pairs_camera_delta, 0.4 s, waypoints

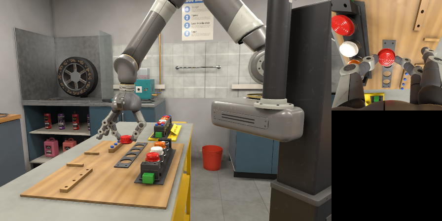R -157 99 911, -5 99 15, -99 -7 15, 40, tips 0 -33 175, 30 99 175, 0 30 177, -30 98 175. Base. Camera 369, -1 -99 -15

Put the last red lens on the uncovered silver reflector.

position x=+90 y=-11 z=+69 rotation rx=+0.2 ry=-0.2 rz=-0.3 grip=-15 thumb thumb_x=+0 thumb_y=+11 thumb_z=-3 index index_x=+0 index_y=-3 index_z=+1 middle middle_x=+0 middle_y=-17 middle_z=-5 ring ring_x=+0 ring_y=-3 ring_z=+1 | base forward=+0 left=+0 turn_left=+0.0
